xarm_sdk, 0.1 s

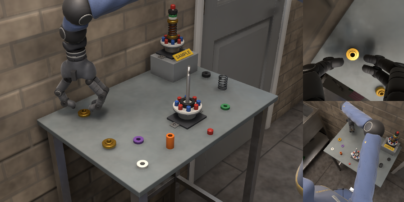R 836 260 38, -1 -1 -100, -84 -54 1, 48, tips 0 -36 160, 15 35 160, -15 34 160. Camera -57 929 686, 58 -65 -50, -75 -66 -1
arm.set_servo_cartesian([836.1, 259.6, 38.1, 179.2, -0.4, -57.3])
arm.set_gripper_position(270)
arm.move_thumb(0.0, -36.4, 159.9)
arm.move_index(15.2, 34.5, 159.8)
arm.move_middle(-15.2, 34.3, 159.7)

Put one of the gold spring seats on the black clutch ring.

arm.set_servo_cartesian([836.0, 259.9, 37.5, 179.5, -0.5, -57.4])
arm.set_gripper_position(274)
arm.move_thumb(0.0, -36.3, 159.2)
arm.move_index(15.2, 35.0, 159.9)
arm.move_middle(-15.2, 34.8, 159.8)
